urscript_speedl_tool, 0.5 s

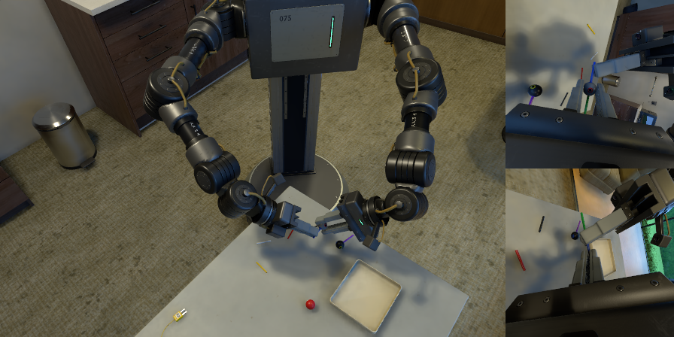R 93 763 474, 83 56 -9, 49 -79 -38, 3. L 125 769 494, -77 61 18, -50 -76 41, 22. Camera 868, -5 74 67, 100 7 0

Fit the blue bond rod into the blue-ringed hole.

speedl(in_tool([-0.001, 0.000, 0.000, 0.00, 0.01, 0.00]), a=5) # right
rq_move(214) # right
speedl(in_tool([0.000, 0.000, 0.000, 0.00, 0.00, 0.00]), a=5) # left
rq_move(255) # left
